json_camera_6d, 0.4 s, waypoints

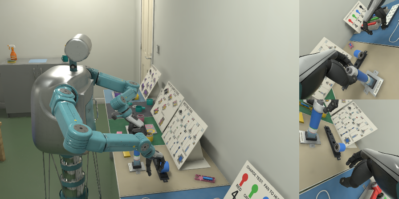R 23 342 1388, -2 94 33, 71 -22 67, 44, tips 15 17 124, 23 76 125, 6 76 125. L -70 213 1588, -2 94 33, -99 -7 15, 30, tips 15 -26 124, 24 -70 125, 6 -71 124. Base. Camera 920, 2 -94 -34
{"right": {"position": [0.023, 0.342, 1.388], "rotation": [-0.703, -0.251, 0.666, 0.711, -0.219, 0.668], "gripper": 0.044, "thumb": [0.015, 0.017, 0.124], "index": [0.023, 0.076, 0.125], "middle": [0.006, 0.076, 0.125]}, "left": {"position": [-0.070, 0.213, 1.588], "rotation": [-0.165, 0.325, -0.931, -0.986, -0.074, 0.149], "gripper": 0.030, "thumb": [0.015, -0.026, 0.124], "index": [0.024, -0.070, 0.125], "middle": [0.006, -0.071, 0.124]}, "base": [0.000, 0.000, 0.000]}

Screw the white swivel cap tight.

{"right": {"position": [0.023, 0.342, 1.388], "rotation": [-0.703, -0.251, 0.666, 0.711, -0.219, 0.668], "gripper": 0.045, "thumb": [0.015, 0.016, 0.124], "index": [0.024, 0.077, 0.125], "middle": [0.006, 0.075, 0.125]}, "left": {"position": [-0.071, 0.213, 1.588], "rotation": [-0.678, 0.233, -0.697, -0.735, -0.241, 0.634], "gripper": 0.010, "thumb": [0.020, -0.067, 0.105], "index": [0.020, -0.046, 0.117], "middle": [0.006, -0.049, 0.116]}, "base": [0.000, 0.000, 0.000]}
